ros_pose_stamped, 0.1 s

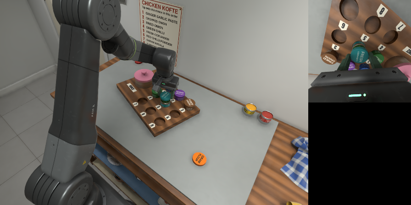R 614 60 104, 17 5 -98, -28 96 0, 55. Base. Camera 79 -293 701, 55 44 -71, 63 -78 0
pose: {position: {x: 0.6138, y: 0.0603, z: 0.1039}, orientation: {x: -0.139, y: 0.986, z: 0.013, w: 0.086}}
gripper: {position: 0.0546}
base: {forward: 0.0000, left: 0.0000, turn_left: 0.000}

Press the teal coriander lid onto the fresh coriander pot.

pose: {position: {x: 0.6139, y: 0.0595, z: 0.1031}, orientation: {x: -0.139, y: 0.987, z: 0.012, w: 0.086}}
gripper: {position: 0.0435}
base: {forward: 0.0001, left: -0.0001, turn_left: 0.000}
